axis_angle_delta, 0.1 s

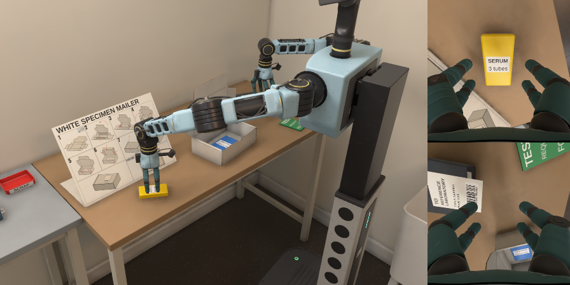R 482 -249 154, 0 0 -100, -94 34 0, 59, tips 19 -38 131, 19 37 131, -19 38 131, -19 -38 131. L 497 465 57, 0 0 -100, -75 66 0, 76, tips 18 46 131, 19 -46 131, -19 -47 131, -19 47 131. Base. Camera -428 1284 991, 52 -67 -53, -78 -62 1

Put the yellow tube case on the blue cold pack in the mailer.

right position: 0.0 0.0 0.0; gripper: 6.0; thumb: 0.0 0.0 0.0; index: 0.0 0.0 0.0; middle: 0.0 0.0 0.0; ring: 0.0 0.0 0.0
left position: -0.3 -0.3 -2.5; rotation: -0.02 -0.08 1.00 0.7; gripper: 7.0; thumb: 0.0 -0.3 0.0; index: 0.0 0.4 0.0; middle: 0.0 0.4 0.0; ring: 0.0 -0.4 0.0
base: 0.0 0.0 0.0
